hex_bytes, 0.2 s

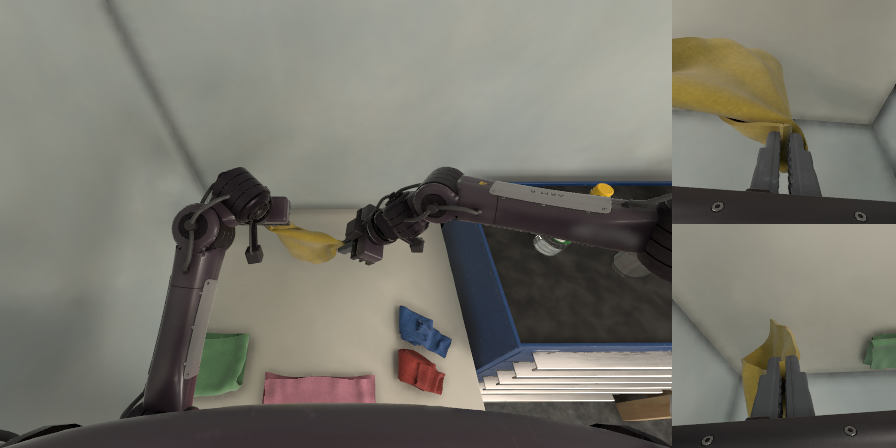R 19 613 370, -50 84 19, -15 13 -98, 3. L -144 555 402, 0 91 42, -100 0 1, 7. Base. Head 0 54. Camera 1641, 0 82 58, 100 0 0

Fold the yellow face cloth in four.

8037D274384E94C7BBFFF81882084080281D802EE9800800800800800
